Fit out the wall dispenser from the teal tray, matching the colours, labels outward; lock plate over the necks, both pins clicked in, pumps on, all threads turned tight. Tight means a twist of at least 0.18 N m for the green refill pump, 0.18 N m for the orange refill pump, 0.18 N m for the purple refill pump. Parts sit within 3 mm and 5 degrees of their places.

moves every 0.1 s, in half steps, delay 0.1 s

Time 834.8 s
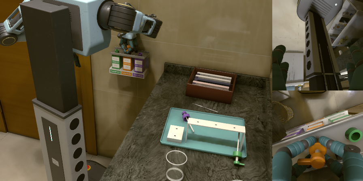C530 R490672667500600499427500569003t519490629i519510629m481511629r481490630e516611596 L406677627506583444599488493112t519566631i519434631m481434631r481566631e339629614

hold
hold
hold
hold
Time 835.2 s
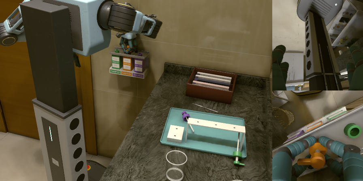C530 R490672667500600499430501571003t519490629i519510629m481512629r481489630e516612596 L406677627506583444599488493112t519566631i519434631m481434631r481566631e339629614

Rt500504498i500489495m500489495r500511495
R502496496503496500500t500501500i500496499m500496499r500504499
R502494496503492500500t500499500i500501500m500501500r500499500
R500494494500488500500t500497500i500503500m500503500r500497500
R500494494500480500500t500495500i500504500m500504500r500495500
R499496496500468500500t500491501i500508500m500508500r500491500
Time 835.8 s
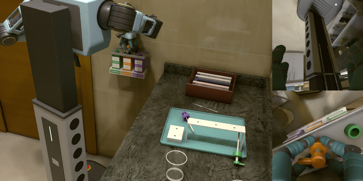C530 R490672667500600500426500567011t519487629i519514630m481515630r481486630e517611595 L406677627506583444599488493112t519566631i519434631m481434631r481566631e339629614

R500496497500436500500t499491501i500509500m500509500r500491500
R500498497500400500500i500509501m500509501r500494501
R500500497500372500500t500498501i500504501m500502501
R500500497500358500500i500500501
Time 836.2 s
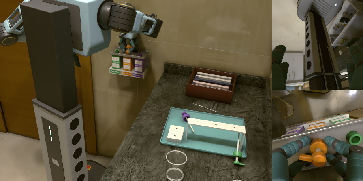C530 R490672667500600500405500530028t518479630i519523631m481524631r481478631e517610596 L406677627506583444599488493112t519566631i519434631m481434631r481566631e339629614

R500498497500352500500t500500501
R500498497500350500500m500498500
R500498494500348500500m500499500
R500500494500348500500
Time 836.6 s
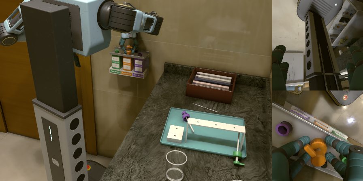C530 R490671668500600500412500453025t518479631i519519631m481522631r481478631e518607596 L406677627506583444599488493112t519566631i519434631m481434631r481566631e339629614

R500500494500348500500i500503501
R502500496500348500500
R501500499500348500500i500502500
R501502499500356500500
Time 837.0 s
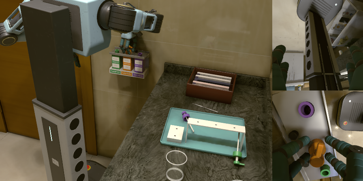C530 R490672667500600500473500404027t518479631i519522631m481522631r481478631e518606597 L406677627506583444599488493112t519566631i519434631m481434631r481566631e339629614

R501502499500394500500
hold
R500498497501472499500
Rm500503501
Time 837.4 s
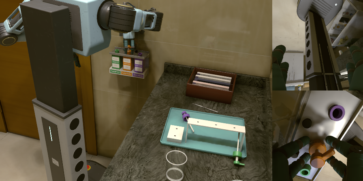C530 R490672667500600499516499401027t518479631i519522631m481519630r481478631e518605597 L406677627506583444599488493112t519566631i519434631m481434631r481566631e339629614

hold
Rm500504501
Rt500506500i500494500m500497501r500506500
R502500496500502500500i500490500
